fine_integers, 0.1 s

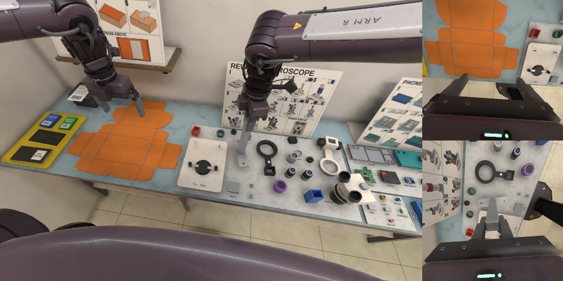R 514 -47 230, 0 0 -100, -96 -28 0, 28. L 474 352 264, 0 0 -100, -1 -100 0, 110. Base. Camera 128 13 666, 56 9 -82, 16 -99 0
51357,-4669,22960,25068,-18886,-32,2777,47362,35218,26420,31386,-89,-58,11000,0,0,0

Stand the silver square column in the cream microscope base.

51809,-1295,24573,27618,-15020,84,1550,47371,35277,26413,31378,-87,-55,11000,0,5,2
